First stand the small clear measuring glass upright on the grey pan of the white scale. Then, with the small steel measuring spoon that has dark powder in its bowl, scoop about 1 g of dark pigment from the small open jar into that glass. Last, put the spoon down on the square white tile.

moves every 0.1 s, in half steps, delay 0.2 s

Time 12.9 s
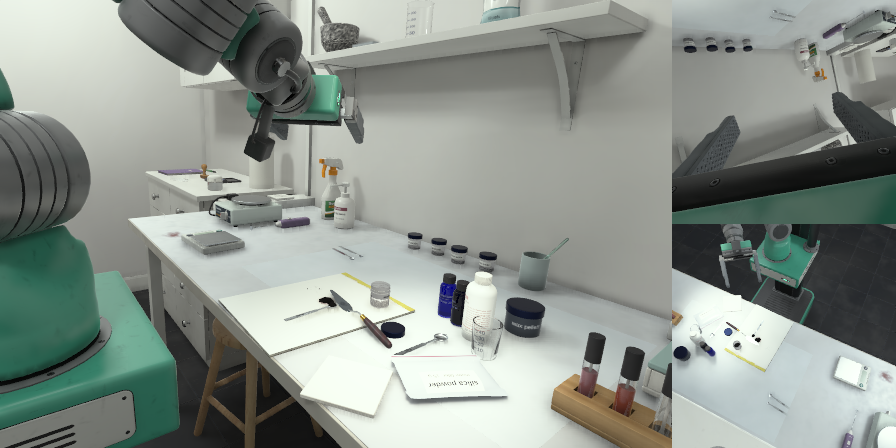C513 R495503416521533592402500522110e411441345

hold
R502502499499498498500
R506506498498496494500
R512512497494490487500
R519520492491484480495
R527530489488476472500
R534540487485470464497
R539544486482466459500
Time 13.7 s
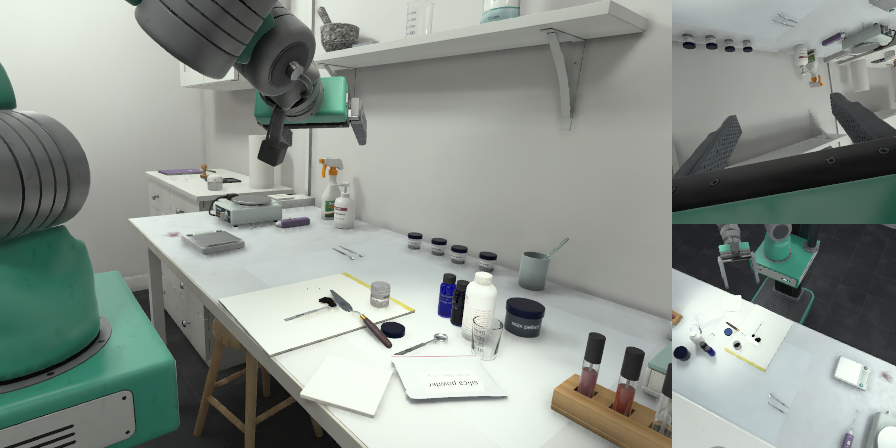C513 R498506415517535592402511513105e420440343

R539546483481464455500
R541546482481462455500
R544548483480462453495
R544548483480464453500
R542548484480464453497
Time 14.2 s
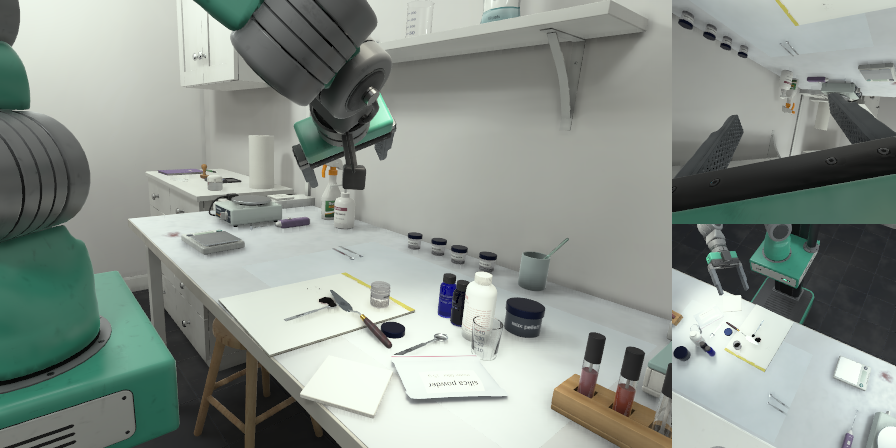C513 R508517411503545589414546480098e440443341

R544548483480464456500
R545548481480464456497
R544548480480462453500
R544548480480462453497
R545548481480464453500
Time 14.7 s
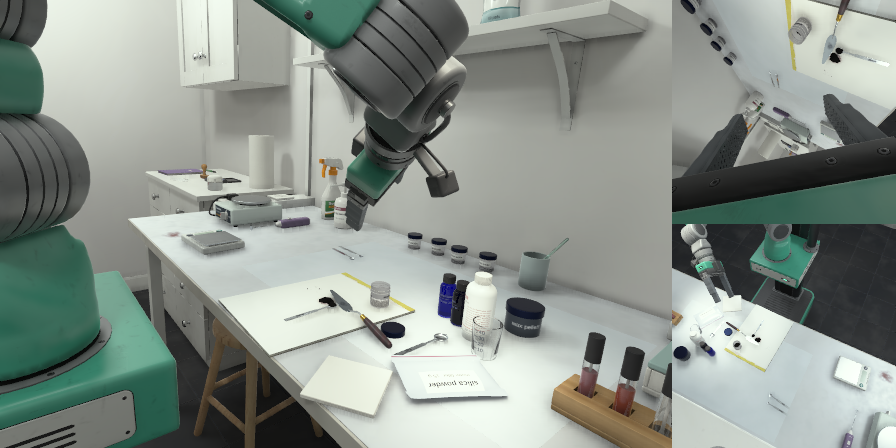C513 R519530407497560580449568447091e452447340

R548548482480464453497
R547546480480464453500
R549546479480464456500
R547546480479464454500
R548548482480462453495
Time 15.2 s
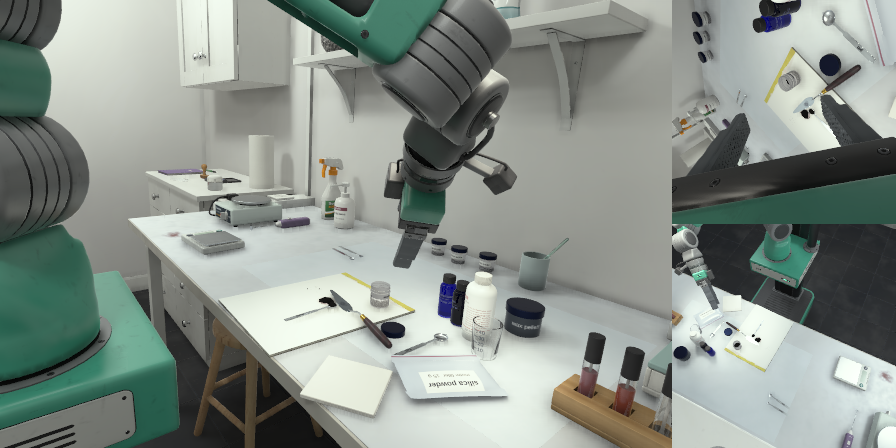C513 R531542402499573568499568427085e458451342

R550546481480464453500
R550546481480464453497
R550544481480464453500
R550544481480464453497
R550544481480464453500
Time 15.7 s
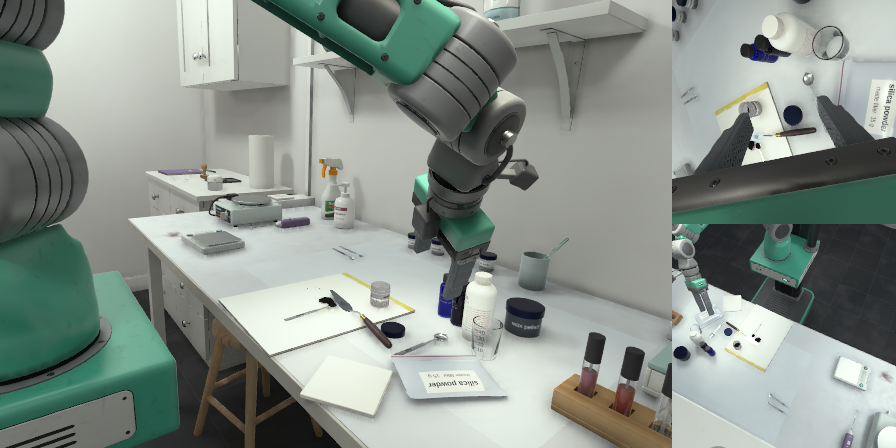C513 R543554397510582557547546425077e461454344

R549542484480464453500
R543536485482468459500
R537532487484474465500
R528522491490482475500
R517514493493488483497
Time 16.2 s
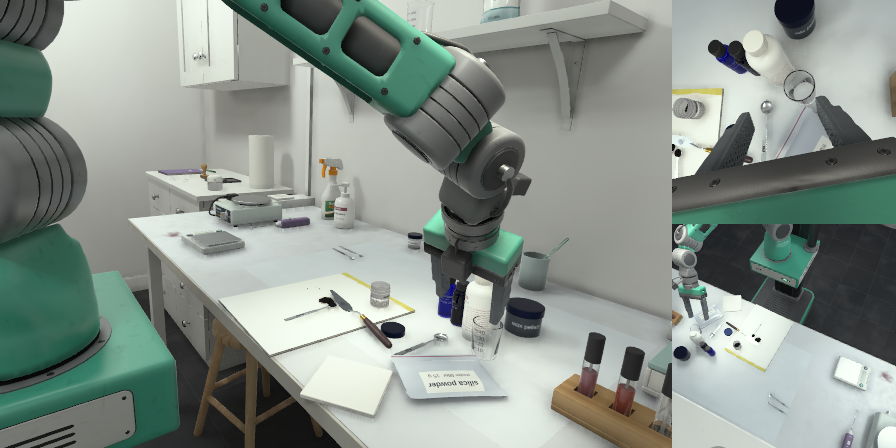C513 R554564393525584549579512440074e463458345

R511506495496494491497
R504502499499498496497
hold
R500500500500500500500
hold
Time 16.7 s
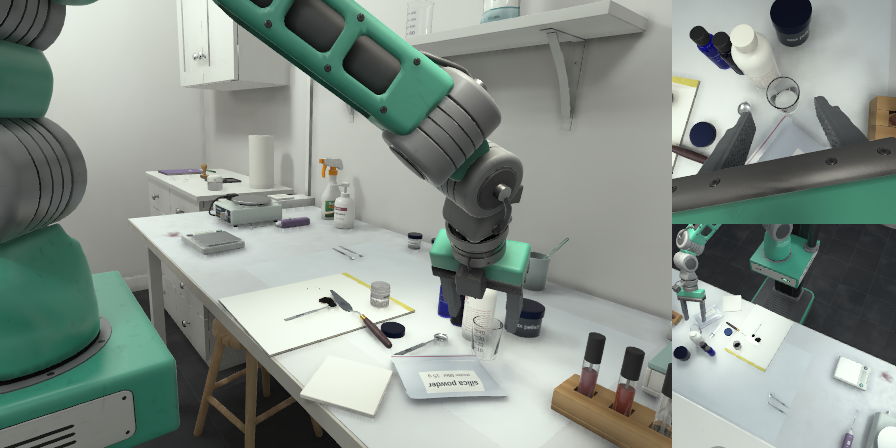C513 R558567392530583548584500446071e464459345

hold
hold
R503510505
R509522513500500500495
R516540523
R522548529
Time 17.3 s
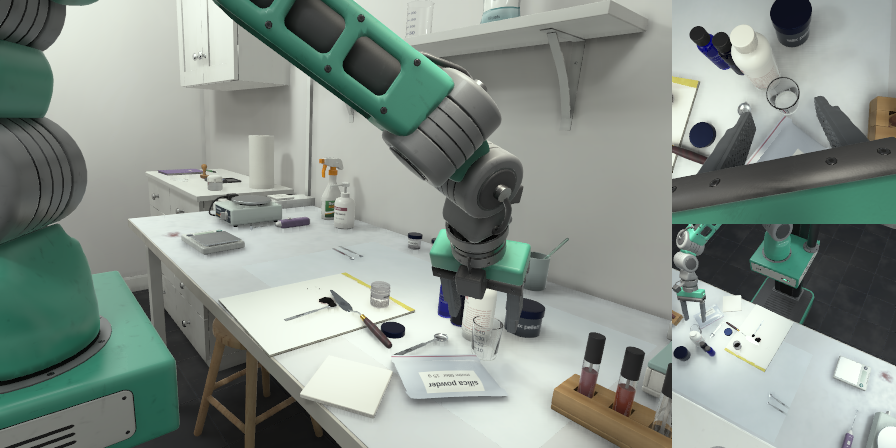C513 R559569393530583547584500446071e465460346

R519550528
R518542524500502500495
R512528518
R508518512499500498495
hold
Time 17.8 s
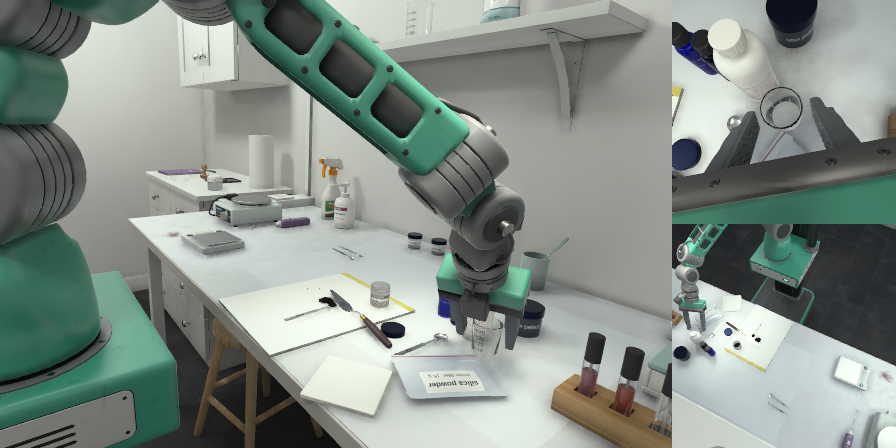C513 R563579399530583547584501446061e473467349

hold
R500500500
R500500500500500500495
hold
R500500500500500500495
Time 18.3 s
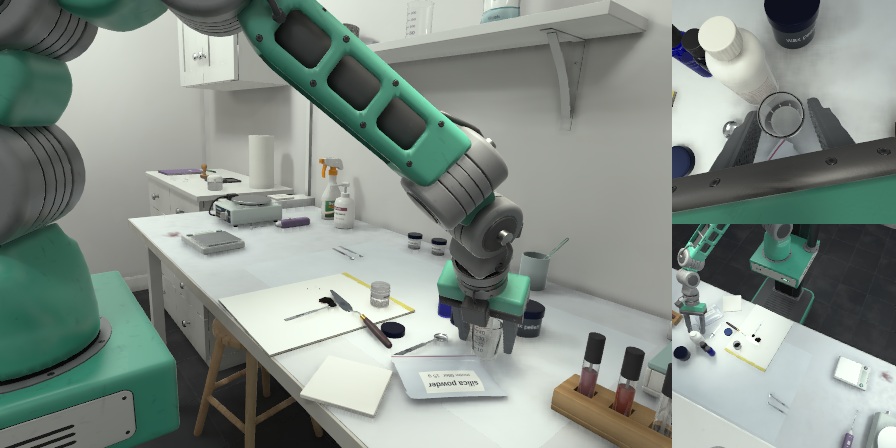C513 R564580400530583547584500446052e473468349

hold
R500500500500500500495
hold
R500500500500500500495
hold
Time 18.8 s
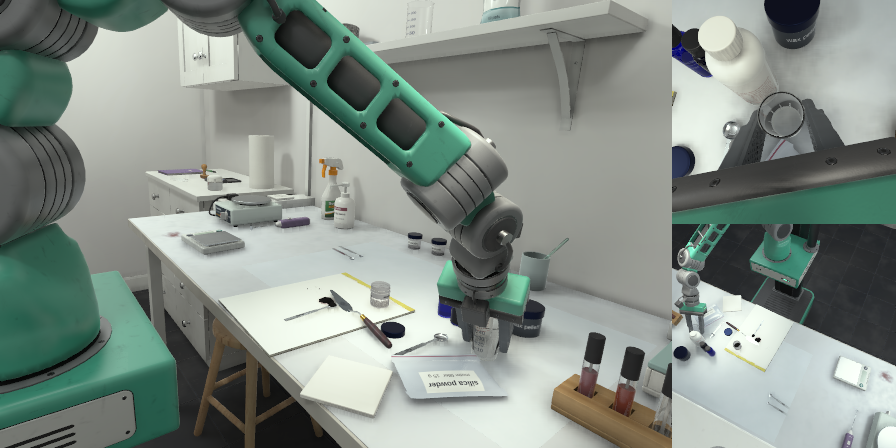C513 R564580400530583547584500446044e473468349

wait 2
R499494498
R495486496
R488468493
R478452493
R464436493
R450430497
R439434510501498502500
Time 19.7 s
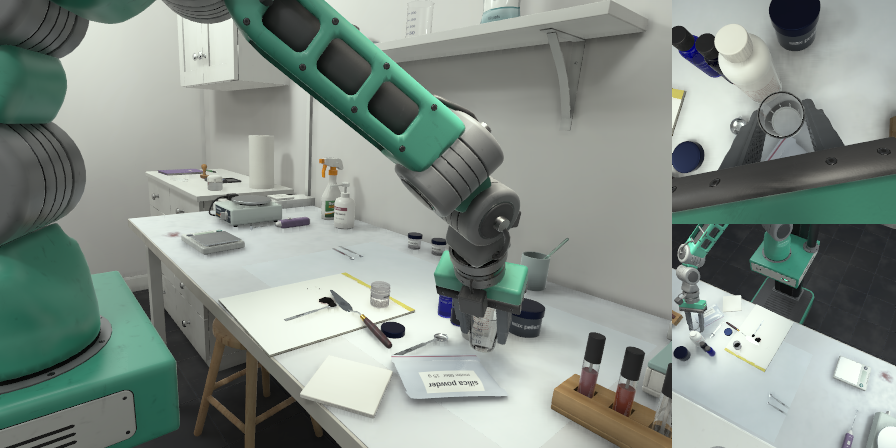C513 R561573398531583547584499446045e467461348

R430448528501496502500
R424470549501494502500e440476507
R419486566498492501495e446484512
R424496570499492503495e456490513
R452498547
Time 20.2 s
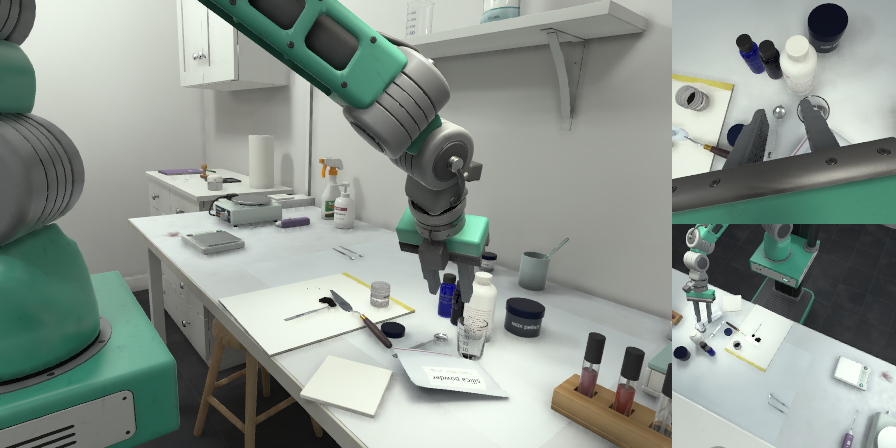C513 R544561405530583548585500448039e451453349

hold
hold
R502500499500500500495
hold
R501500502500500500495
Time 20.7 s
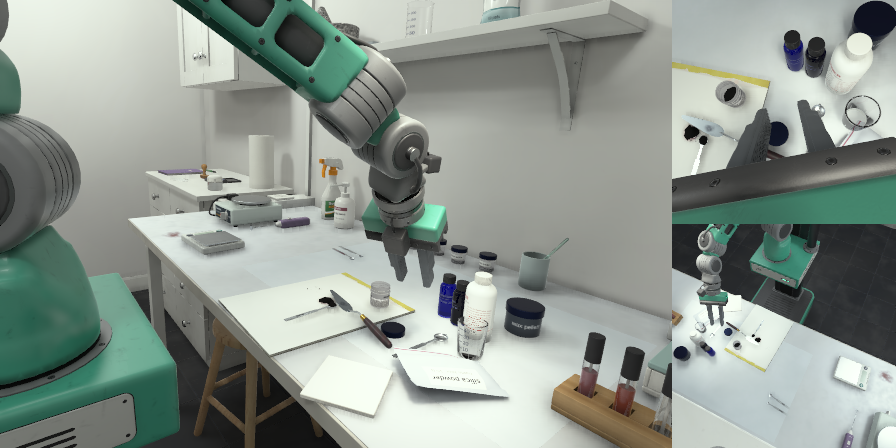C513 R536560412527583549587500450030e448452349

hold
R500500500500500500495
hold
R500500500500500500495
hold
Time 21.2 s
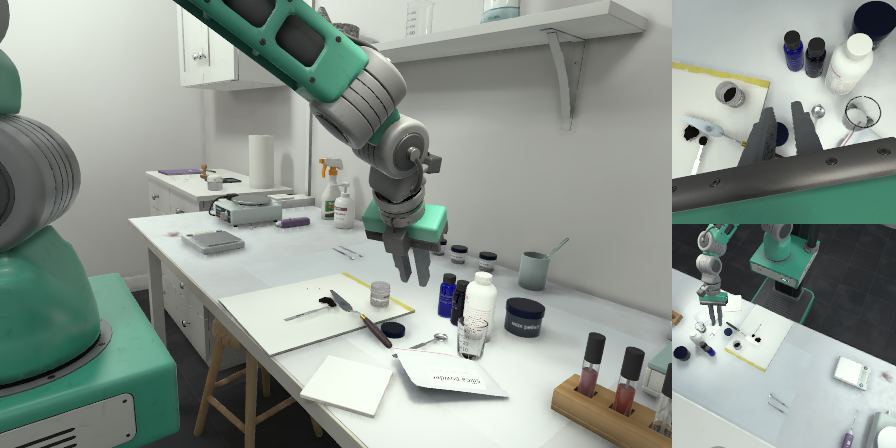C513 R536560412528583549587500450019e448452350

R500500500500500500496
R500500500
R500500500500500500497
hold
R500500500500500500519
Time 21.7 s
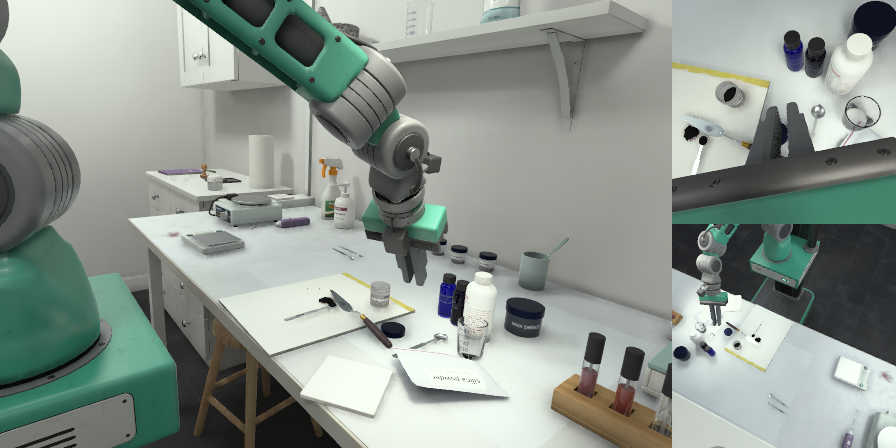C513 R536560412528583549587500450006e448452350

R503500498500504500500
R506500494500510500529
R508502487500520500500
R512504482500528500532
R515506480500536500500
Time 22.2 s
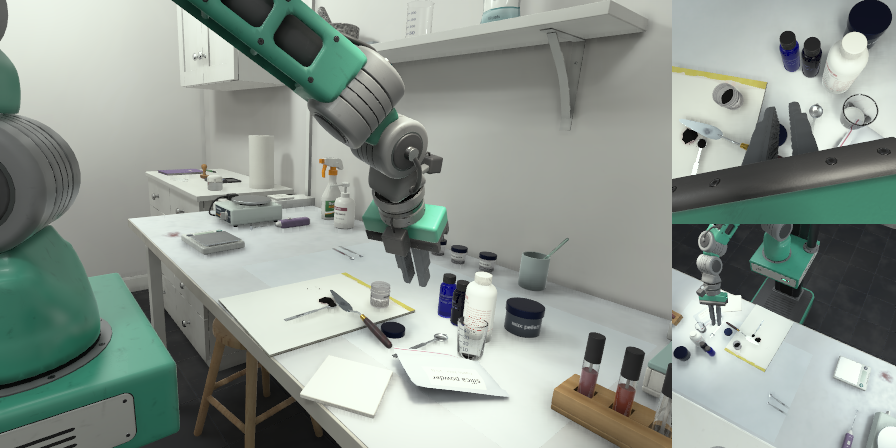C513 R537561411531583547583500445024e447452350

R518504476500540500528
R517506474500542500500
R520504472499540498519
R521508467497536499500
R525508462499530498503
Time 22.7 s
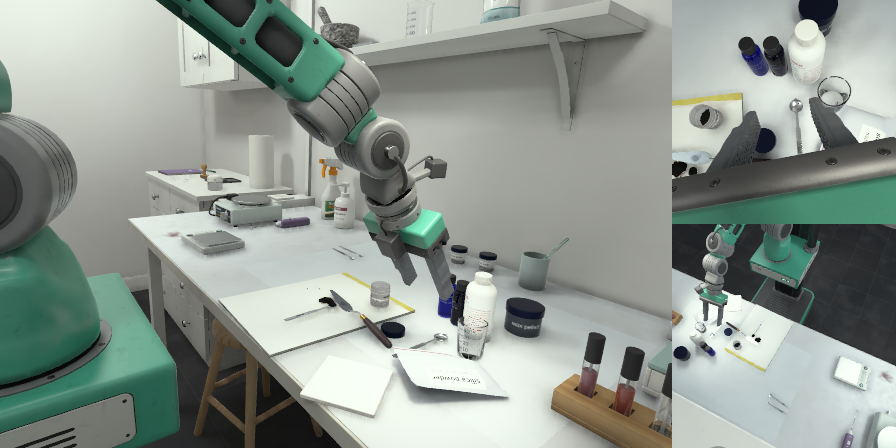C513 R541562405544583534561501421069e443451350

R529510457500522500500
R529512454500514500500
R525510462
R515506473
R507502488
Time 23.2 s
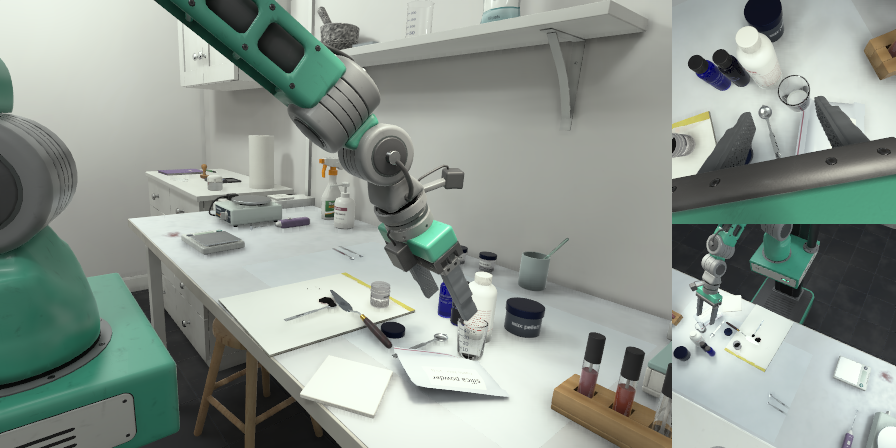C513 R548564395549583526546500411072e445452350

hold
R500500500
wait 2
R504508502
R511516505500500500495
R519532511
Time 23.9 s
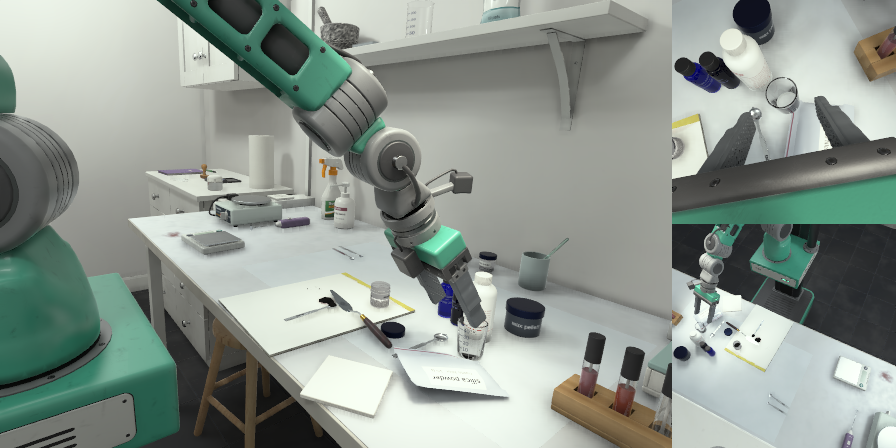C513 R549566394550583526546500411072e446452350

R526540514
R529548514
R529546514
R525540512500500500495
R518530509
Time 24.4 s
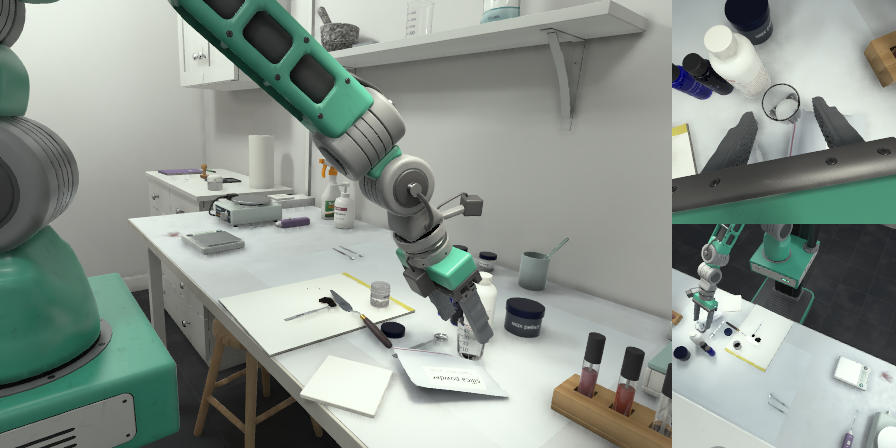C513 R555575397549583526546500411067e456458354

R513518505500500500495
R507512503
R504506502
hold
hold
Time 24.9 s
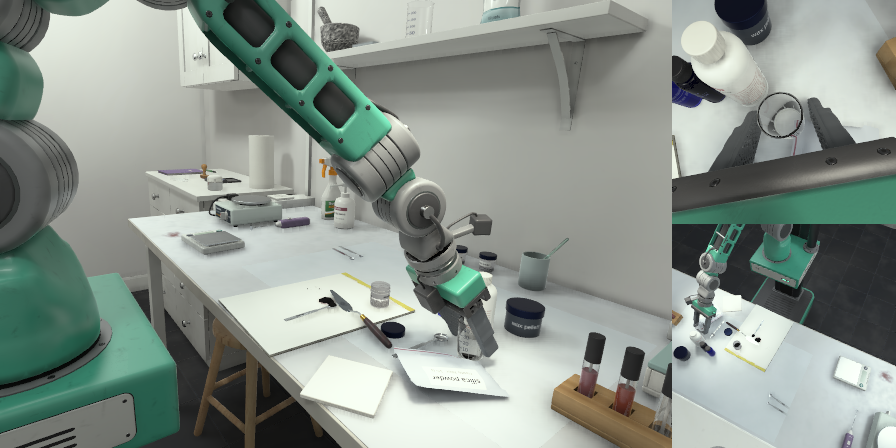C513 R558580398549583526546500411057e460461356

R500498500500500500495
hold
R500500500500500500495
hold
R499500498500500500495
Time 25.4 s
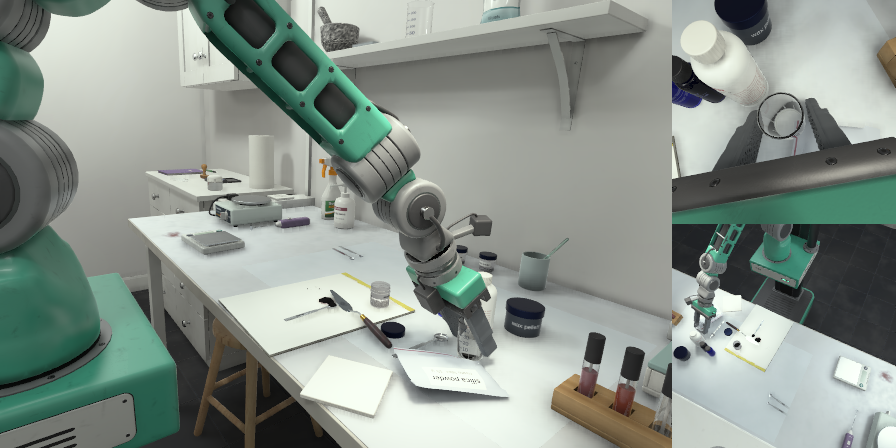C513 R558580398549583526546500411047e460461356

hold
R500500500500500500495
hold
hold
hold
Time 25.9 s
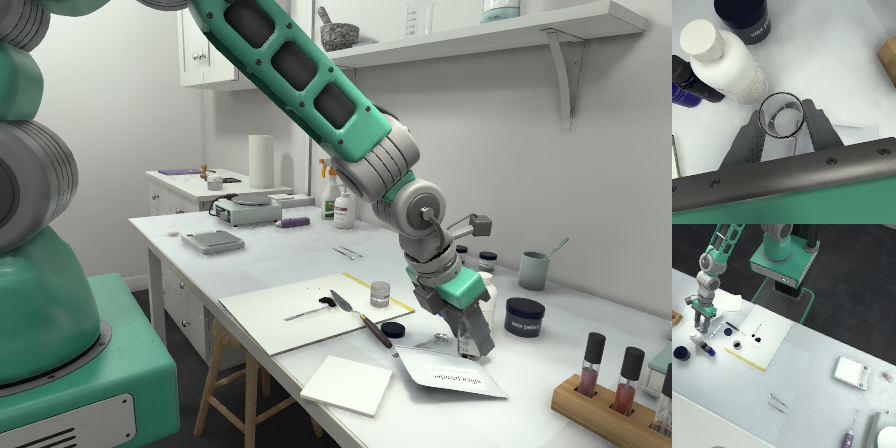C513 R558580398549583526546500411044e460461356

hold
hold
R497494499
R494486499
R483474500
R471462500
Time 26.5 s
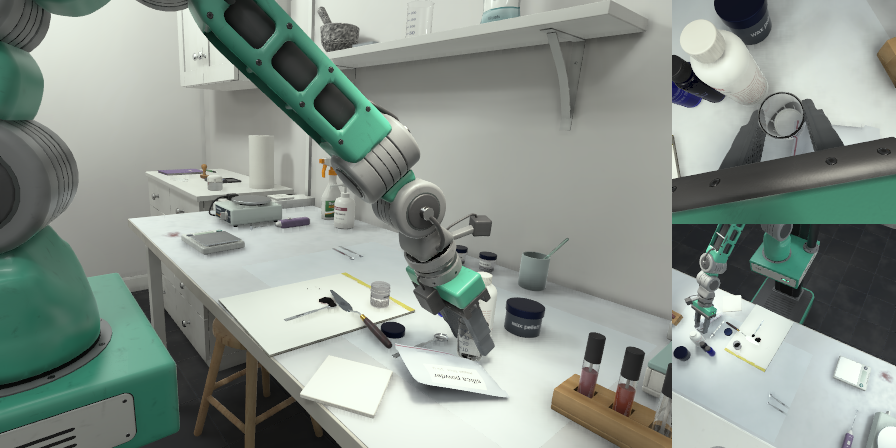C513 R558579398549583526546500411044e459460355

R453450505
R438444513500498500500
R424450527500494500500
R420462542500490500500
R420478561500486500500
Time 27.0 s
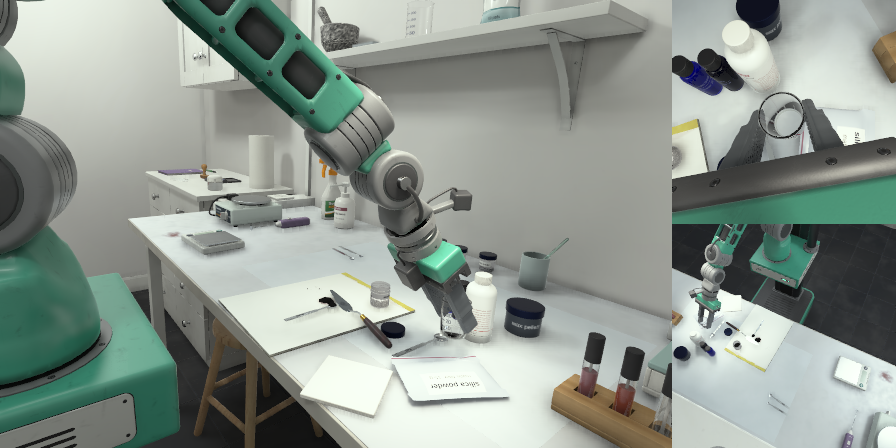C513 R545567401549583527548500412044e446453352

R419490574500484500500
R419498584501482502500
R418500586501482502500
R420500585501482502500
R419500584502482499500
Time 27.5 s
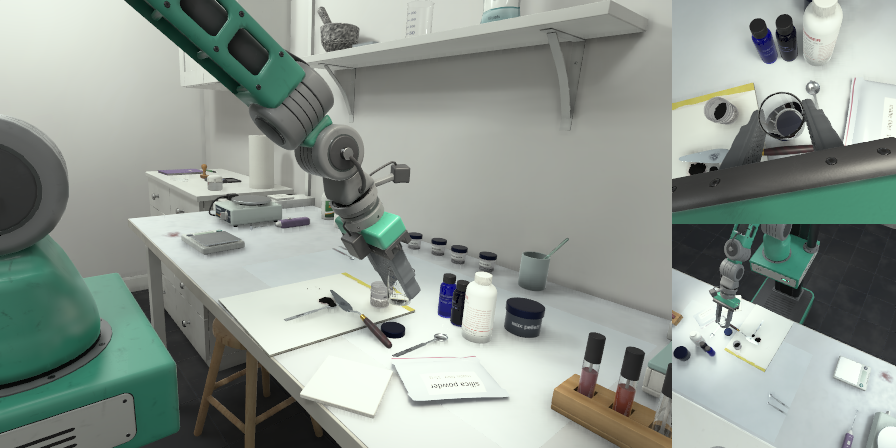C513 R527564416546583532558500418044e437450352

R421498583502480499500
R419500584502480499500
R421500583501482502500e493506514
R419500584501482502500e495506518
R420498585501480502500e495508521
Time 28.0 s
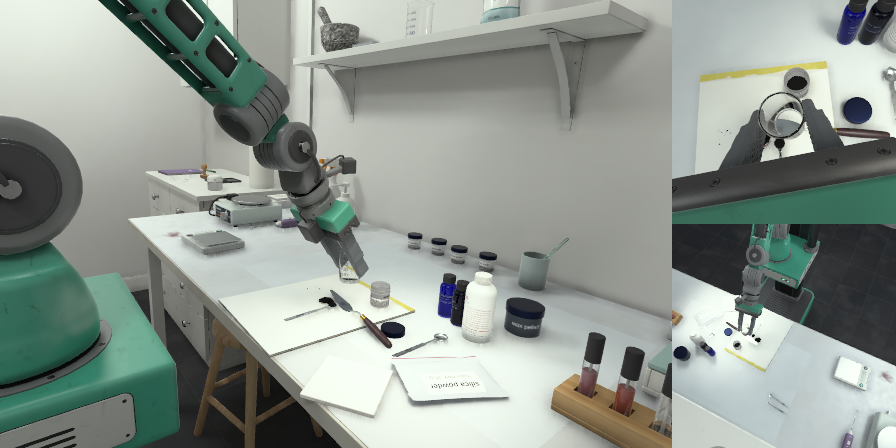C513 R507565437541582539570500428044e434450355

R420498585502480499500
R421500583502482499500
R419498584502482499500
R419498584501482502500
R421500583501482502500
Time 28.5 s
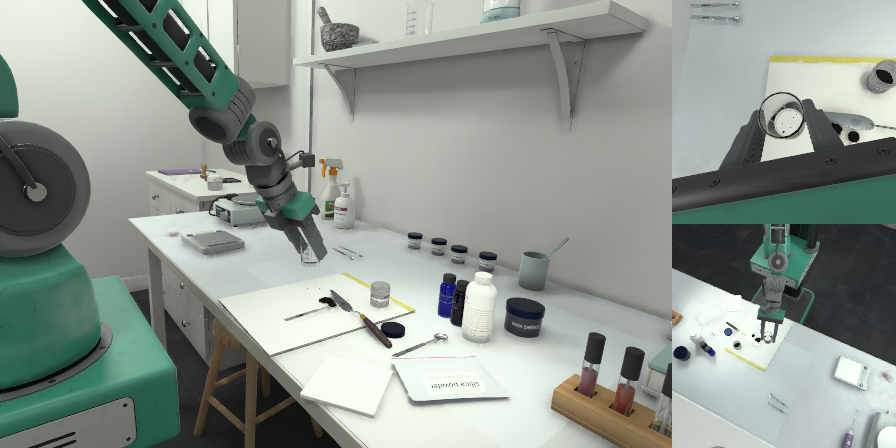C513 R487564458535582546580500440044e432452361

R421500583503480501500
R419500584502480499500
R419498584502480499500
R419498584503482501500
R419500584503482501500
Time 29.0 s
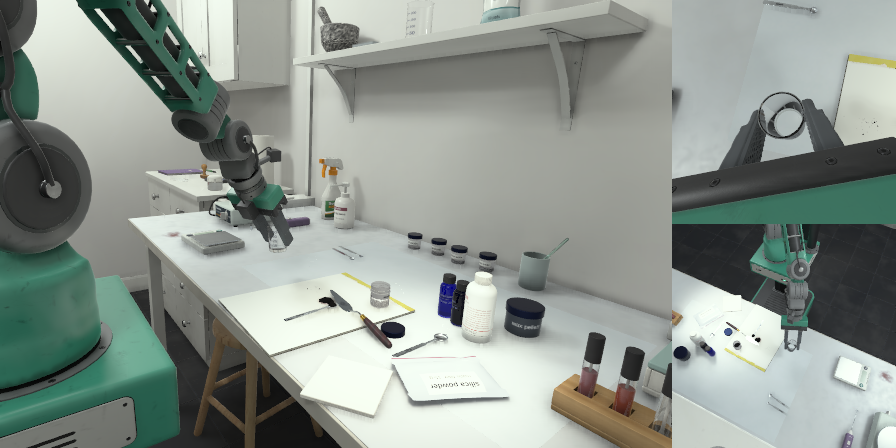C513 R467564479527582551589500454044e430455372

R418500582503482501500
R418498582500482500500
R419500581500482500500
R421498583503480501500
R421502580503482501500
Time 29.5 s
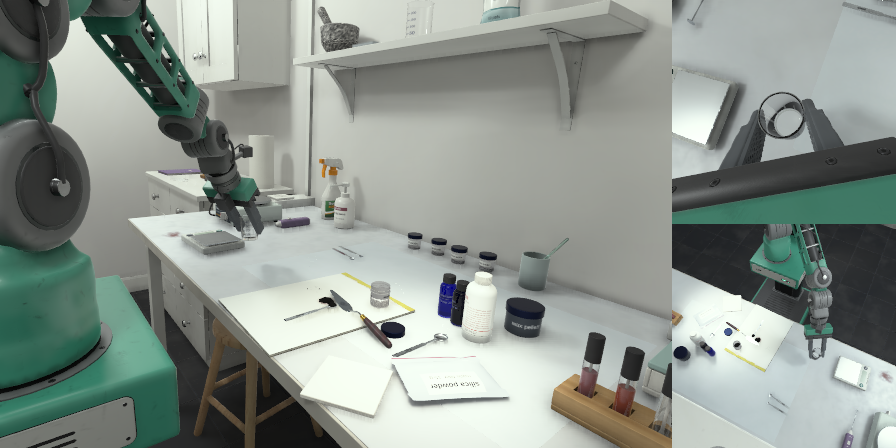C513 R446564500519581555595500468044e426461385

R423504579503484501500
R425510575502488499500
R438520561502492499500
R449524549503494501500
R468526531
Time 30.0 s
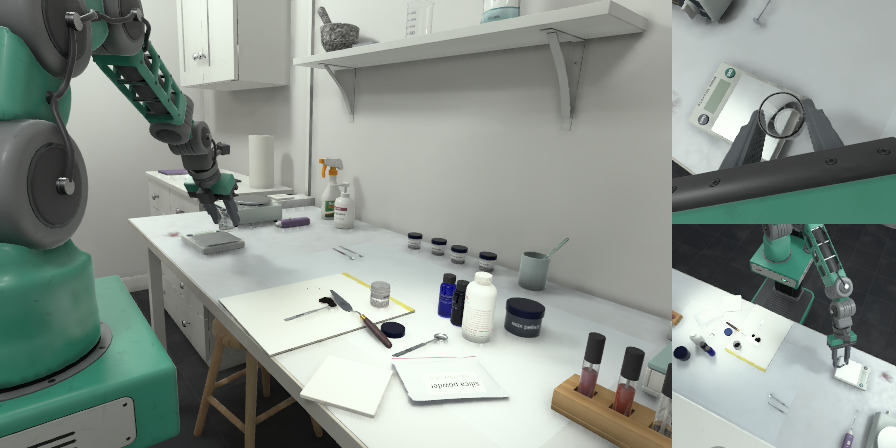C513 R427566520512581557598500480044e421471398

R481522518
R493514507500500500500
R498510501
hold
hold
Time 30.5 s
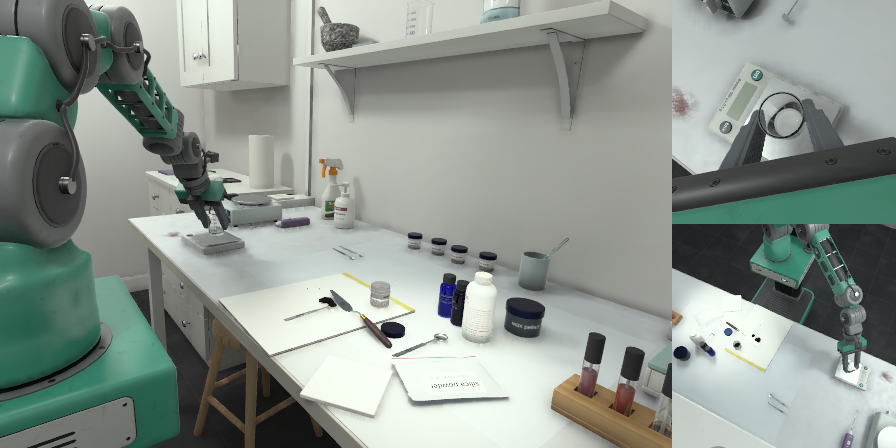C513 R420571526511581558598500482044e419477402

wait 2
R500504500
R500508500
R500510500
R502508499
R502510499
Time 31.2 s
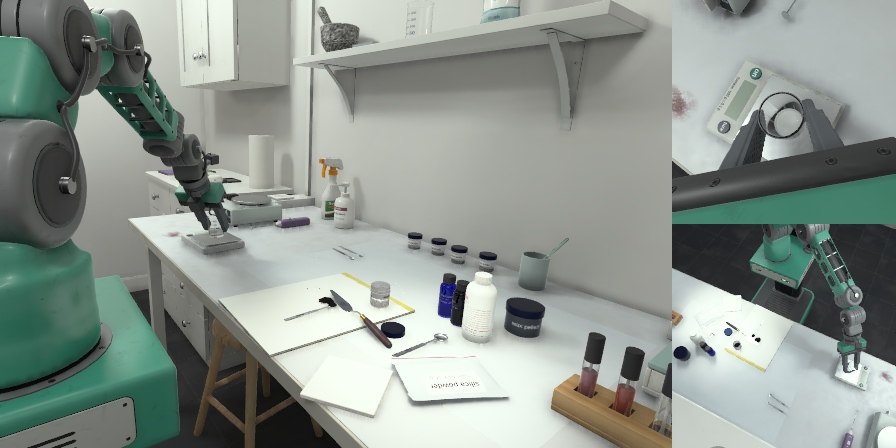C513 R420573526511581558598500482044e419477403

R500500500
hold
hold
hold
hold
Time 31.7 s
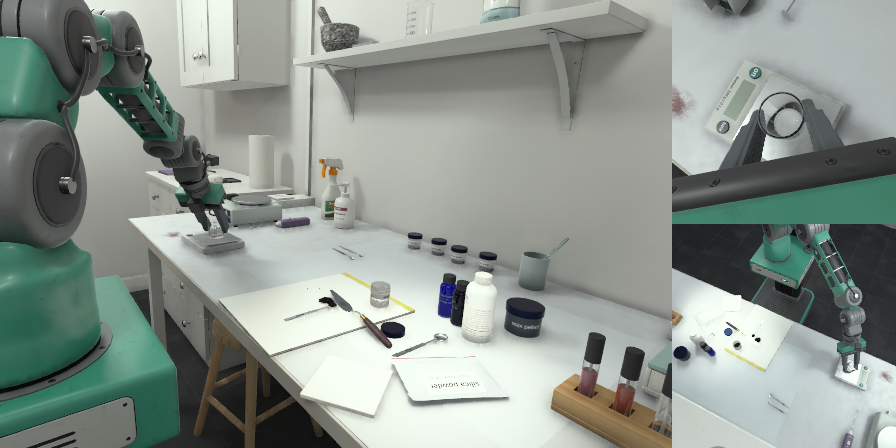C513 R420573526511581558598500482044e419477403

hold
R502500499500500500519
hold
hold
hold
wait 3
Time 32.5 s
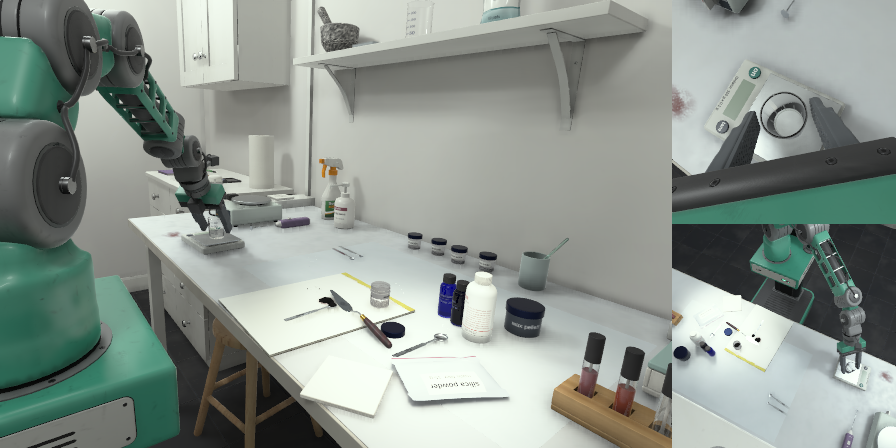C513 R420573526511581558598500482063e419477403

hold
R499492496e499486498
R498484489
R495470479
R495464467
R498446458500502500500
R505446446500504500497
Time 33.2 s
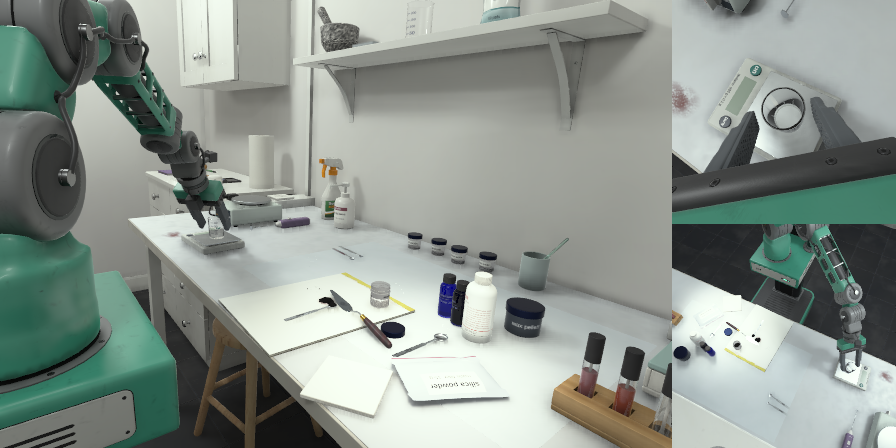C513 R420568522511581558598500482063e419471399

R518458437502508499500
R532472430502514499500
R549488419502518499496
R562498413503522498500
R568508408502524496497
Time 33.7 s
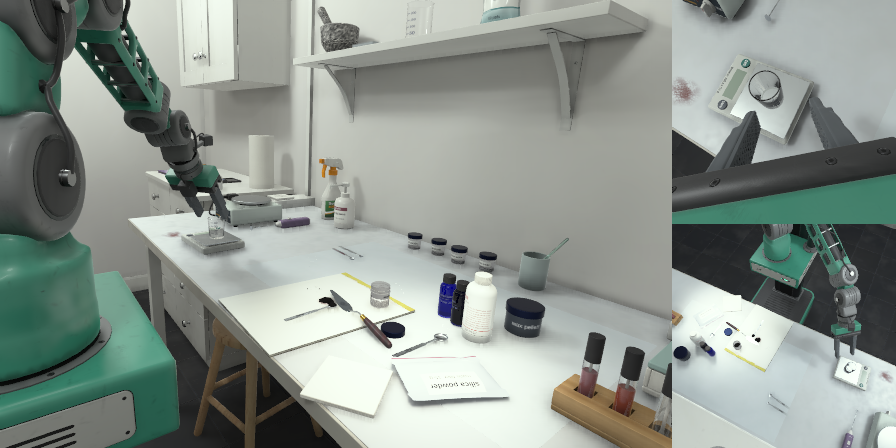C513 R425559506516579559597500474056e420459385

R569510410502526496495
R569510410502526496496
R573510408503526498495
R572508406503526498500
R570510407503526498496
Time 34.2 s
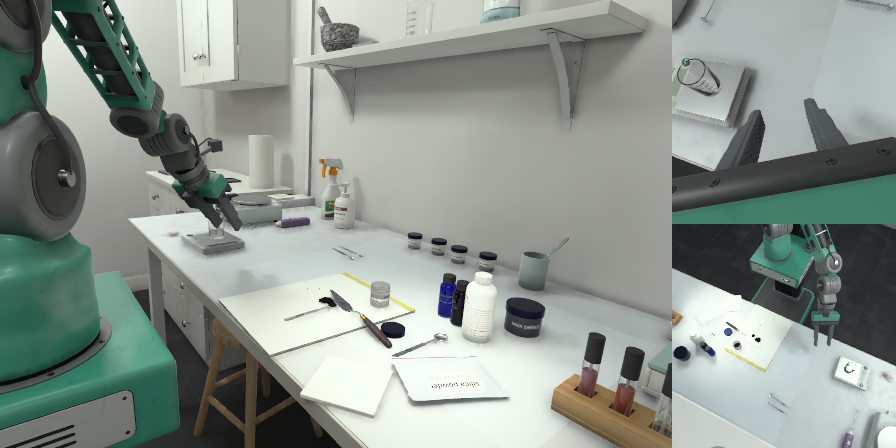C513 R442561483530577557589499455046e422453371

R571508409504526495500
R569510410504526495496
R571510409502526496500
R568508408503526498497
R570508407503526498500
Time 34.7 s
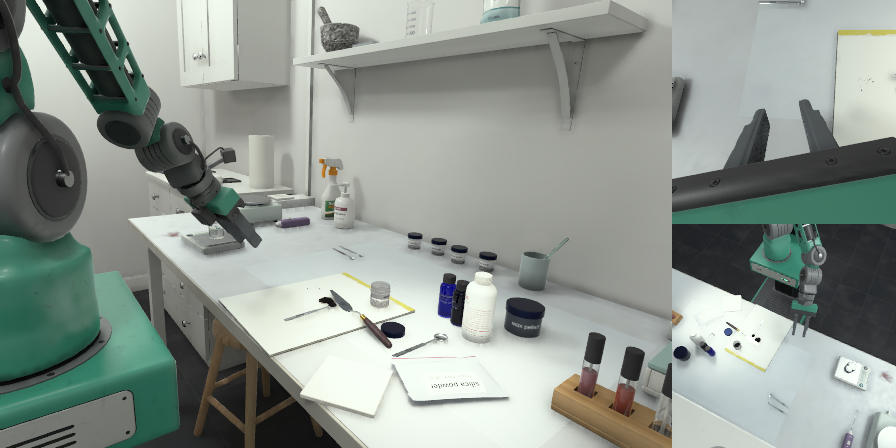C513 R460563460543574551577499436038e424450359

R568510408503524498497
R568512411502524496500
R566514415502520496500
R561518418502516496500
R556522426502512499500
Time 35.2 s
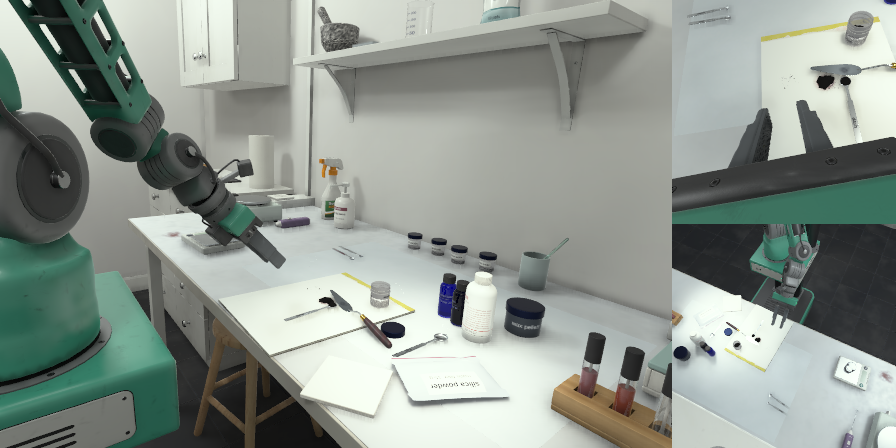C513 R477566438554572544563500422032e426449349

R545524438
R535524452
R524518467
R515512480e501504497
R508504490e501504497
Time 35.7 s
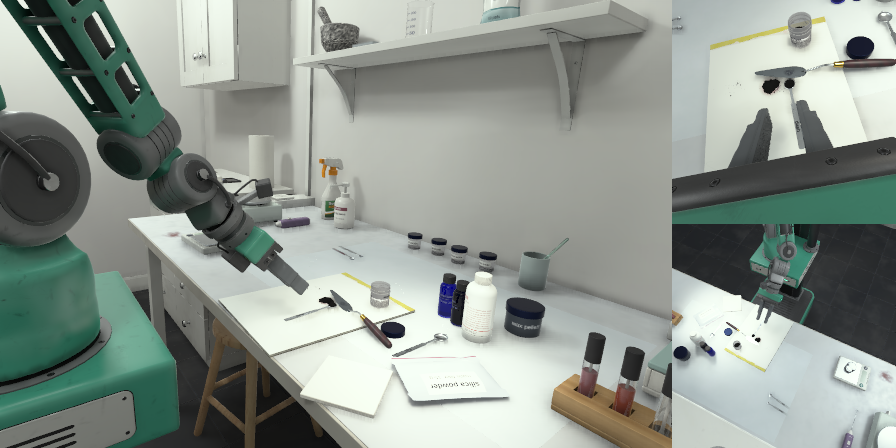C513 R487571423557571542559500419032e426449346

R502502496e499502498
Re500500500
hold
hold
R504506502500502500496
R506514506
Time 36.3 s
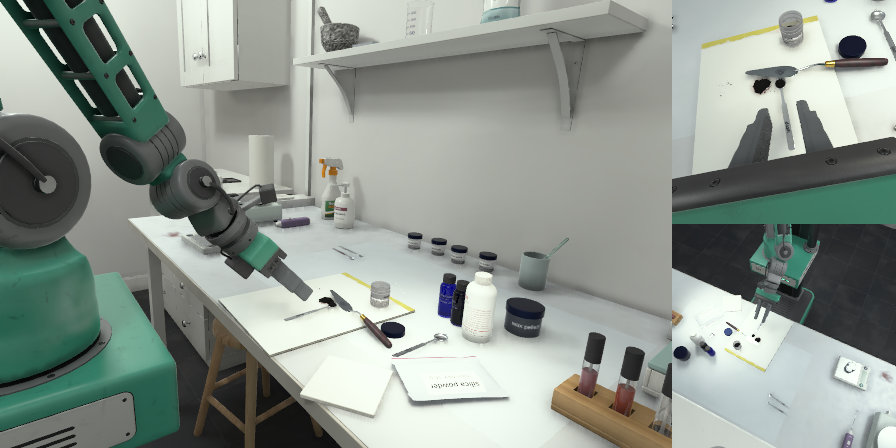C513 R488572422557571542559500419032e426449345

R511526509499500498495
R512532511
R511534509500500500495
R507530507
R502522503
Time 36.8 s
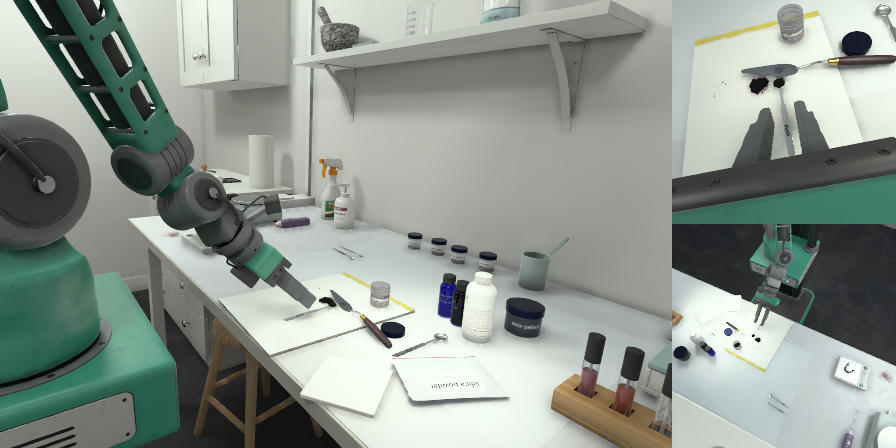C513 R491578424557571541558500419022e429452354

R501512502
R500506500
hold
R500500500502500499497
hold
